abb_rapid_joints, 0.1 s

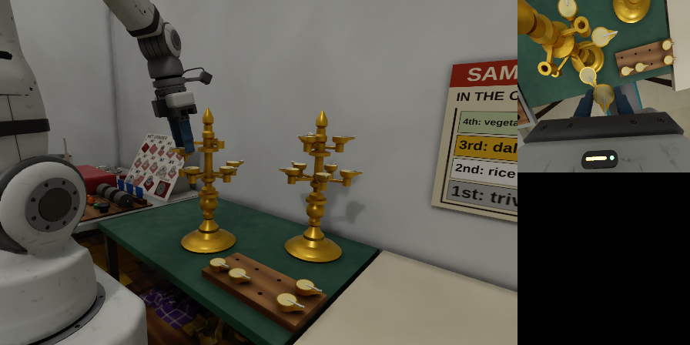R joints -21 -12 130 -9 52 39, 386 92 296, 21 -6 -98, -23 -97 1, 39. Torso joints 449. Camera -26 -438 369, 78 59 -20, 61 -79 3
MoveAbsJ [-20.5,-11.6,130.4,-9.5,51.6,39.3], vmax, fine, tool0;
g_MoveTo 38.5;
Set_torso [449.1];

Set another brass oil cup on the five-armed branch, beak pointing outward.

MoveAbsJ [-27.8,-7.3,127.1,-12.3,53.6,60.5], vmax, fine, tool0;
g_MoveTo 27.1;
